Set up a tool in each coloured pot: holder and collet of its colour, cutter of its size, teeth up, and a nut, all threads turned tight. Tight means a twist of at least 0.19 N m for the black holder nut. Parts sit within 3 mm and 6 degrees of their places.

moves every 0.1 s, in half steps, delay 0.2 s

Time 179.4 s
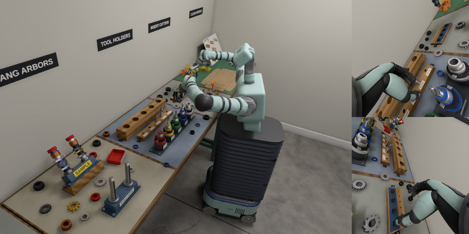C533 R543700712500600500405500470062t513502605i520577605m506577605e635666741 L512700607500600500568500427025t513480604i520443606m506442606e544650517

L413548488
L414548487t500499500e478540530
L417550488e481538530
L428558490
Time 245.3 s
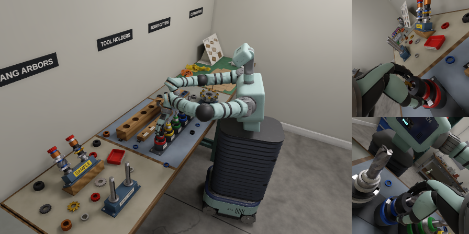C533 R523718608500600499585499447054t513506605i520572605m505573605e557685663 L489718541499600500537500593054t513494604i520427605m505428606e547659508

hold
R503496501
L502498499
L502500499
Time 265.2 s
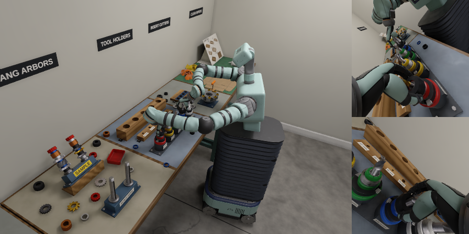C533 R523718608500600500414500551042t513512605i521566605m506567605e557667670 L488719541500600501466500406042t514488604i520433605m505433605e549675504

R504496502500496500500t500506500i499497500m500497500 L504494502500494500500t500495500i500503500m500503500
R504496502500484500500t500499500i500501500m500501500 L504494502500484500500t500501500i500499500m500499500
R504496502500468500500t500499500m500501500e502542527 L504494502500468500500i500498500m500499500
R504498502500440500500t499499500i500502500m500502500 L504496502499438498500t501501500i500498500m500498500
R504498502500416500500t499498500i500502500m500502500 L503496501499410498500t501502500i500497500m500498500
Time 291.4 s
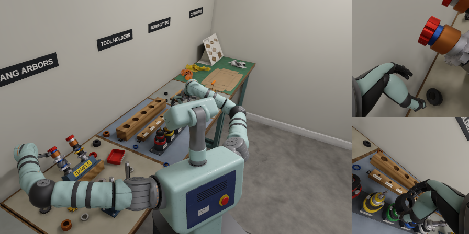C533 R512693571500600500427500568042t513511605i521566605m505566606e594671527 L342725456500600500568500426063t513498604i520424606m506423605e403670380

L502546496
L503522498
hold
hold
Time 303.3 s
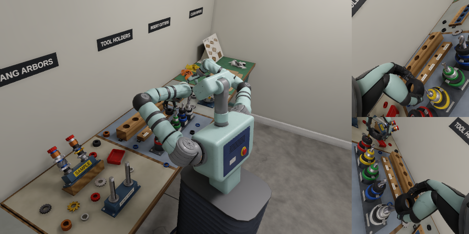C533 R536687631500600500400500496042t513511604i520566605m505566606e619669601 L501693564500600500579500439041t513488604i520436605m505433606e469642494

hold
hold
L500514500499500503500
Rt500522496 L499534503496500505500
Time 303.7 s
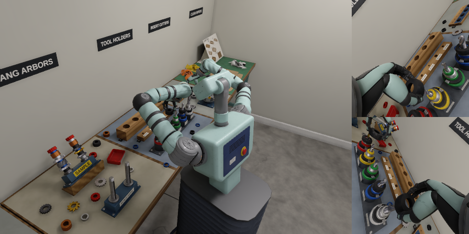C533 R536688631500600500400500496042t513511604i520566605m505566606e619669601 L501693564500600500579500439041t513488604i520436605m505433606e469642494

L499542503494500506500
L499542503496500505500
L500542500498500504500
L501542497
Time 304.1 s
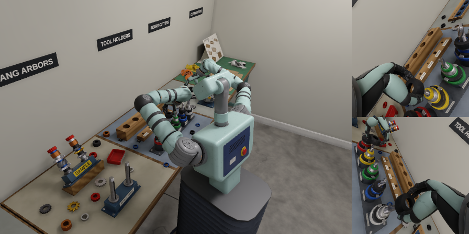C533 R536688631500600500400500496042t512511604i520566605m505566606e619669601 L501702566496600497579501439041t513488604i520436605m506433606e471647497

L502540496
L500538496
L501528497
L501518497
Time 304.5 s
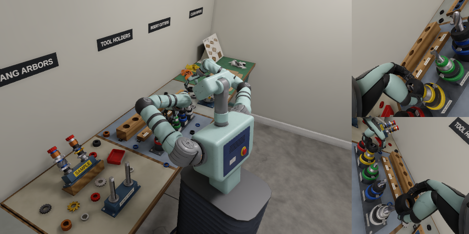C533 R536688631500600500400500496042t512511604i520566605m505566606e619669601 L501712566495600496579501439041t513488604i520436605m506433606e471652499

L500512496
L501510494e498520504
hold
L501498497
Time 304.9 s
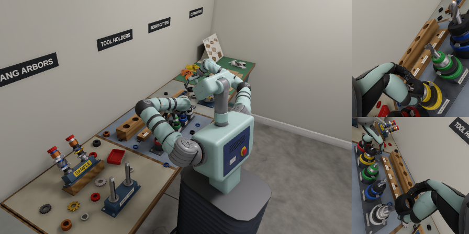C533 R536688631500600500400500496042t512511604i520566605m505566606e619669601 L501716565495600496579501439041t512488604i520436605m506433606e470655500

L501496497
hold
Rt503522496
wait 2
R496512498
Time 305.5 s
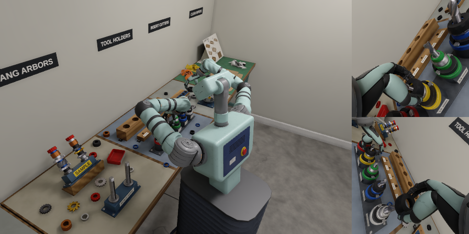C533 R536688631500600500400500496042t512511604i520566605m505566606e619669601 L501717565495600496579501439041t512488604i520436605m506433606e470656500

R493528497
R492532498
R492532498503500501500
R495532496 Lt502480496m500513496
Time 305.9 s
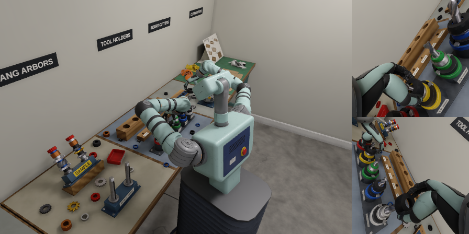C533 R535692631500600500400500496042t513511604i520566605m505566606e619672601 L501717565495600496579501439041t512488604i520436605m506433606e470656500

R497530495
R498522497
R501514497
hold
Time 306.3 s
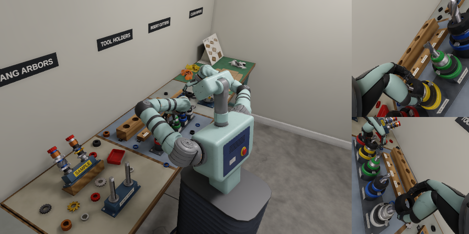C533 R534700631500600501400500496042t513511604i520566605m505566606e619675601 L501717565495600496579501439041t512488604i520436605m506433605e470656500

hold
hold
hold
hold
hold
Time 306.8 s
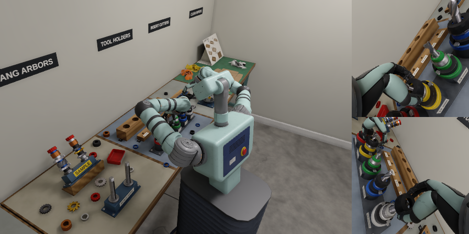C533 R534702631499600501400499496042t513511604i520566605m505566606e620675601 L501717565495600496579501439041t512488604i520436605m506433605e470656500

hold
R501500494
R501504494
R502504496
R502504496
R501504497
R501504497
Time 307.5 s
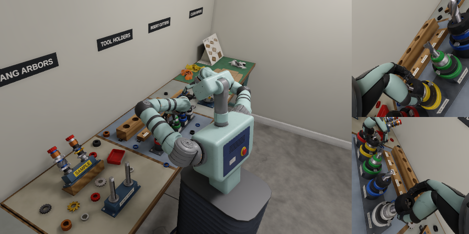C533 R534703631499600501400499496042t513511604i520566605m505566606e620676601 L501717565495600496579501439041t512488604i520436605m506433605e470656500

hold
hold
hold
hold
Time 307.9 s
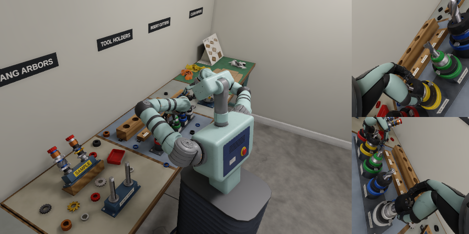C533 R534704631499600501400499496042t513511604i520566605m505566606e620677601 L501717565495600496579501439041t512488604i520436605m506433605e470656500

hold
R500514496 Lt503479496
R500532496
R501538497
R501536497
R502526496
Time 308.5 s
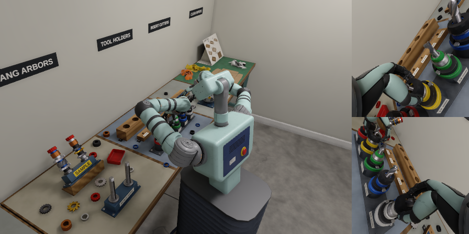C533 R534711631499600501400499496042t513511604i520566605m505566606e621679600 L501717565495600496579501439041t513488604i520436605m506433605e470656500

R502514496
R501510497
R501508497
hold
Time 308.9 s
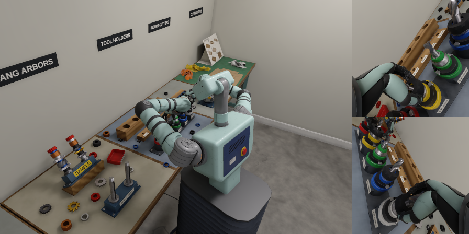C533 R534716631499600501400499496042t513511604i520566605m505566606e621682600 L501717565495600496579501439041t513488604i520436605m506433605e470656500

R500498496
hold
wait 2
R501496497500502500500 L501496497500502500500
R501496497500504500500 L501496497500504500500
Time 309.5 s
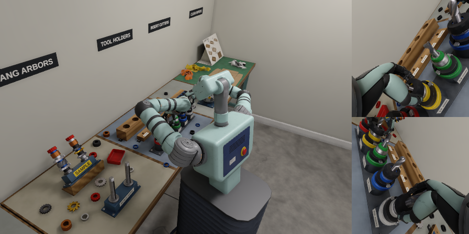C533 R534717631499600501400499496042t513511604i520566605m505566606e622682600 L501717565495600496579501439041t513488604i520436605m506433605e470656500

R501496497500508500500 L501496497500508500500
R501496497500514500500 L502496496500514500500
R501496497500526500500 L502496496500526500500
R501496497502540499500 L504496495500540500500
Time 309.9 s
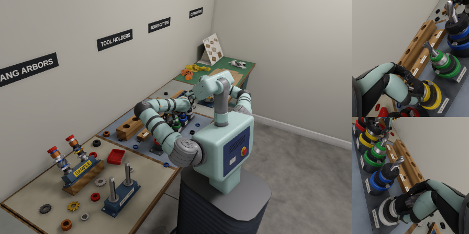C533 R534717631499600501400499501042t513511604i520566605m505566606e622682600 L501717565495600496576501435041t514488604i520436605m506433605e469657500

R501496497502562499500 L505496492500564500500
R501496497500582500500 L506498491500586500500
R501496497500590500500t501522496i499490499m499490497 L505498490500594500500
R501496497500594500500 L504496488500598500500
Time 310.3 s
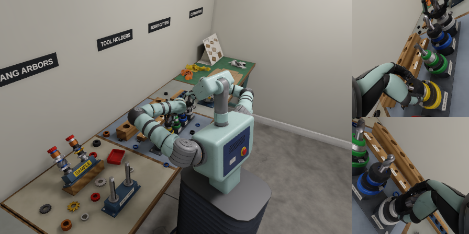C533 R534717631501600501411500546042t513511604i520566605m505566606e625676599 L502717565494600498537501407041t514488604i520436605m505433605e459666491

R501496497501594502500 L503496489500598500500
R501496497501594502500 L500498488501598497500t501480496i499508498
R502496499500594500500 L500496488501598497500
R502496499501594497500 L498496489500598500500
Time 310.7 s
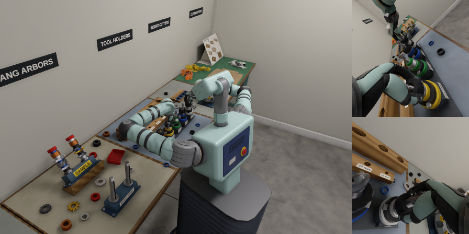C533 R534717631500600501454499589042t511511604i521566606m504565605e621675600 L502717563494600502473501404041t514487604i520436605m505432605e453674483

R501496497501594497500 L498496489500598500500
R501496497501586497500 L496496490500598500500
R501494497501554497500 L496496490500598500500
L496496493500598500500
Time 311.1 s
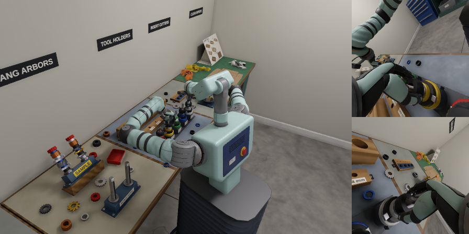C533 R534717631501600500530499595042t511511604i521565606m504565605e602674604 L501717562498600506411501455041t513487604i520436605m505432605e454682484

Rt504522496 L496496493500598500500
L497496495500592500500
L498496497501556502500
L500494496501520502500
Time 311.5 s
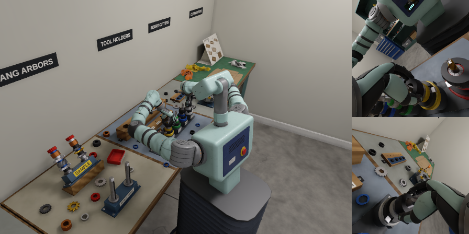C533 R534717631501600501538499592042t511511604i521565606m504565605e600673604 L500717562503600506402502518041t513488604i519436605m505433605e462682493

L499496494499504503500
hold
Rt503517498i499493499m500493499 Lt500484498i500505500m500509498
R501496497498498501500t501506500i500498500m500498500 L501498497498496504500t500495500i500502500m500503500
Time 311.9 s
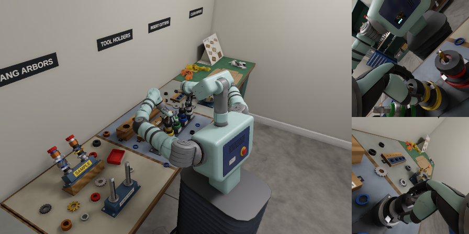C533 R534717631502600501538499592042t512511604i521565606m504565605e600673604 L500717562504600506406502535041t514488604i519437605m505433605e467680499

R501498494498494501500t500499500i500501500m500501500 L502498499496492505500t500501500i500499500m500499500
R501500494500484500500t500499500i500501500m500501500 L501500502495484503500t500501500i500499500m500499500
R500502496498470501500t499498500i500501500m500502500 L502502503495468503500t500501500i500498500m500498500
R500500496498442501500t499498500i500502500m500502500 L500502504495438503500t500502500i500498500m500498500
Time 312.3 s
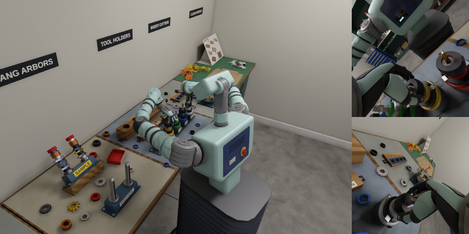C533 R534717631501600500533499595045t512509605i521568606m504567606e601674604 L500717562502600503404501529044t514490605i520435605m505432605e467679499

R500498496498416501500t500495500i500505500m500505500 L500500504494408501500t500505500i499494500m500495500
R500496496500404500500t500497500i499505500m501505500 L500498500497396499500t500504500i499495500
R501494494501402502500t501499500i499503500 L500498496500394500500t500502500i500495500m500498500
R502494496501402502500m501501500 L500496496503392501500t499500500i500498500
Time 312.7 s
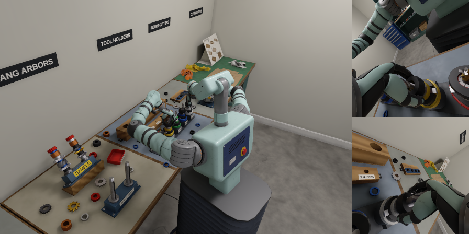C533 R534718631501600499486501599052t512506605i521571606m504570606e611677603 L500718564500600499403499477051t513493605i520431605m505429605e461681493

R502496499501402502500 L501496497502392499500
R502498499498402501500 L501498497502396499500
R502498499498404501500 L501498497500396500500
R500496500501404502500 L501496497502394499500
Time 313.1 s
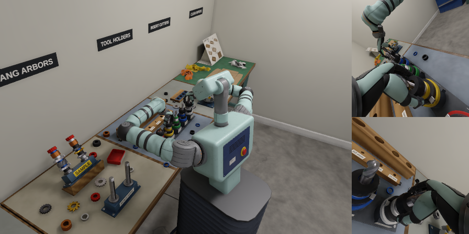C533 R534718631501600500422501563054t512506605i520573606m505572606e624676599 L500718563500600499450499413054t513494605i520427605m505427605e452676481

R499496498501402502500 L499496498502392499500
R501498497500402500500 L500496500500392500500
R501498497500402500500 L500496500501392502500
R500496496501402502500 L501494497501392502500
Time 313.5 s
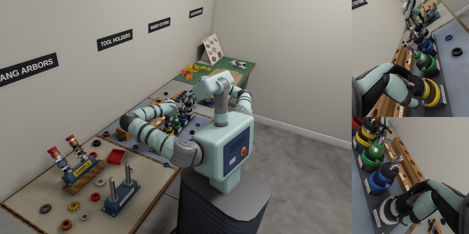C533 R534718631501600500401501485054t512506605i520573606m505572606e619683601 L500718564501600499537499407054t513494605i519427605m505427605e457661488

R500496496501402502500 L500494496498394501500
R501496494502404499500 L501496497498394501500
R501494494502410499500 L501496497499400503500
R501494497502444499500 L502494496499438503500
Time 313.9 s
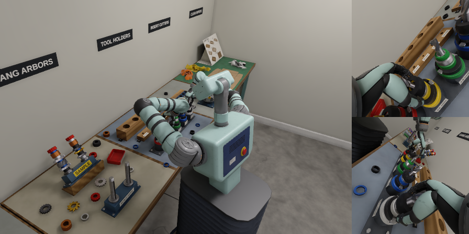C533 R534718631499600500438499422054t512506605i520573606m505572606e600685603 L500718564501600500593499463054t513494605i519427605m505427605e475648501

L502494496500478500500
R501496494501498497500
hold
hold
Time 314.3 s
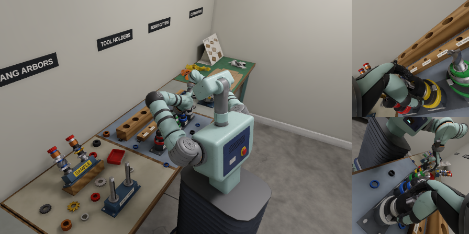C533 R534718631499600500459500409054t512506605i520573606m505572606e593683603 L500718564500600501600500490054t513494605i519427605m505427605e483645505

hold
hold
hold
R502498496 L501498497
